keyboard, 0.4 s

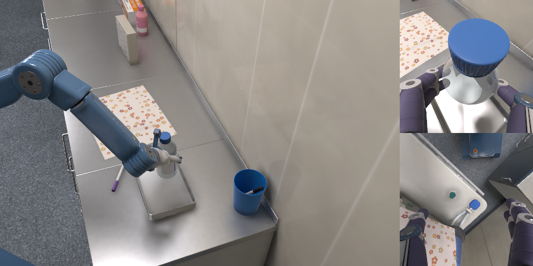R -415 690 179, 0 100 0, 41 0 91, 126, tips 0 -75 146, 12 74 147, -12 74 147. L -87 907 831, 21 67 71, 96 0 -29, 63, tips 0 45 146, 12 -34 146, -12 -36 146. Camera 1052, 2 70 72, 100 -3 0

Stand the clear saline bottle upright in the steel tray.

L> a11 f6 s11 q1 x15
